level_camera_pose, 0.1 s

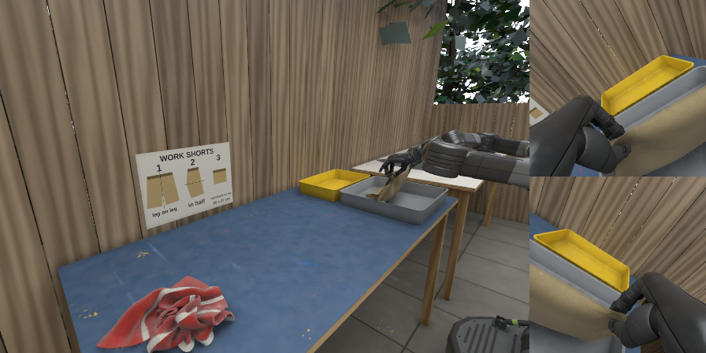R 725 320 1309, -32 93 16, -64 -34 69, 3, tips 13 37 123, 22 52 126, 4 58 124, -13 50 123, -27 49 109. L 577 320 1170, -15 93 32, 64 34 -69, 1, tips 19 -34 123, 21 -50 126, 5 -49 123, -13 -47 122, -28 -86 110. Base. Camera 491, -1 26 97, 100 3 0
R681580577468593516436466569003t500500500i500500500m500500500r500500500l500500500 L644580542485593532564534431001t500500500i500500500m500500500r500500500l500500500 B500500500

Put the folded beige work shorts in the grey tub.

R682581577468593516435466568000t508535481i497473487m500492496r501497499 L645581542485593532564534431000t501467484i497523487m500507496
